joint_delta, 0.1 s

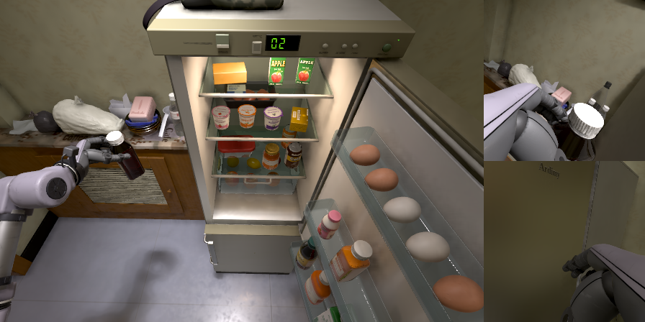R joints 16 62 55 -63 92 125, 436 -502 1123, -13 56 -81, 81 53 24, 96, tips 15 -12 123, 26 106 124, 5 106 125, -16 106 122, -40 102 103. L joints 29 39 83 -135 49 -118, 688 375 1173, 62 -59 -52, -69 -73 0, 49, tips 16 -9 125, 23 -73 125, 5 -73 125, -13 -73 122, -32 -67 109. Torso joints 546. Base. Head 3 49. Camera 238 4 1657, 66 3 -75, 5 -100 0

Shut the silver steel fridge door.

R490477517508501465500t500500500i500500500m500500500r500500500l500500500 L501501500501501500486t503464493i498518495m500511497r500504499l500500500 B500500500
